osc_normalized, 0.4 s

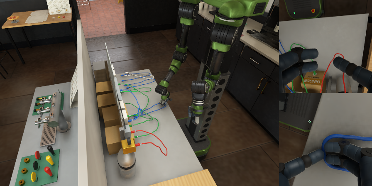R 272 -65 1, -1 0 -100, 89 45 0, 0, tips 0 -11 130, 12 6 132, -12 7 132. L 303 425 351, 1 -17 -99, 18 97 -17, 23, tips 0 21 130, 12 -19 131, -12 -19 130. Base. Camera 800 1057 1229, -18 -73 -66, -97 26 -2

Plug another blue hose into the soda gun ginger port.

[0.000, 0.000, 0.000, 0.000, 0.000, 0.000, 1.00, 0.000, 0.057, -0.033, 0.000, -0.021, -0.017, 0.000, -0.021, -0.017, 0.000, 0.000, 0.000, 0.000, 0.000, 0.000, 0.64, 0.000, 0.000, 0.000, 0.000, 0.000, 0.000, 0.000, 0.000, 0.000, 0.000, 0.000, 0.000]
